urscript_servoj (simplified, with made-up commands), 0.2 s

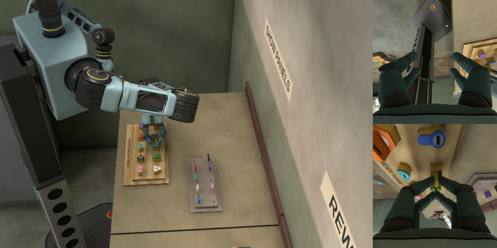R joints 68 25 -110 106 -108 95 -63, 292 -142 67, -19 -43 -88, 89 -46 4, 0, tips 18 -5 130, 19 10 131, -19 6 130, -19 -4 130. L joints 62 78 -97 136 -94 65 9, 229 189 133, -29 -31 -90, 72 -70 0, 64, tips 18 40 131, 19 -40 131, -19 -40 131, -19 40 131. Torso joints 850. Base. Camera -209 -1192 1255, 38 62 -68, 85 -53 -1
right: servoj([1.1929, 0.4346, -1.9252, 1.8486, -1.8868, 1.6536, -1.1074])
right: rq_move(255)
right: set_thumb([0.018, -0.005, 0.130])
right: set_index([0.019, 0.010, 0.131])
right: set_middle([-0.019, 0.006, 0.130])
right: set_ring([-0.019, -0.004, 0.130])
left: servoj([1.0739, 1.3550, -1.6867, 2.3653, -1.6363, 1.1304, 0.1598])
left: rq_move(108)
left: set_thumb([0.018, 0.040, 0.131])
left: set_index([0.019, -0.040, 0.131])
left: set_middle([-0.019, -0.040, 0.131])
left: set_ring([-0.019, 0.040, 0.131])
set_torso([0.850])
set_base([0.000, 0.000, 0.0000])

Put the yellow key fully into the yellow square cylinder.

right: servoj([1.1916, 0.4319, -1.9263, 1.8421, -1.8812, 1.6566, -1.1116])
right: rq_move(254)
right: set_thumb([0.018, -0.007, 0.130])
right: set_index([0.019, 0.012, 0.131])
right: set_middle([-0.019, 0.008, 0.130])
right: set_ring([-0.019, -0.006, 0.130])
left: servoj([1.0757, 1.3555, -1.6853, 2.3665, -1.6339, 1.1326, 0.1604])
left: rq_move(107)
left: set_middle([-0.019, -0.040, 0.132])
left: set_ring([-0.019, 0.041, 0.131])
set_base([0.000, 0.000, 0.0003])
